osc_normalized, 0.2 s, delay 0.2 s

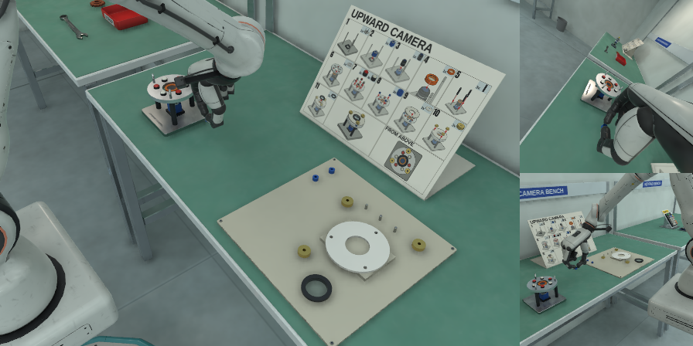R 580 173 91, 2 7 -100, 25 97 7, 0, tips 24 51 155, 26 79 157, 9 62 98, -14 58 86, -31 57 78. Camera 101 -565 720, 48 56 -68, 76 -65 0

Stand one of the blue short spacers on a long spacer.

[0.100, 0.261, 0.068, 0.002, -0.002, 0.101, 1.00, 0.000, 0.000, 0.000, 0.000, 0.000, 0.000, 0.000, 0.000, 0.000, 0.000, 0.000, 0.000, 0.000, 0.000, 0.000]
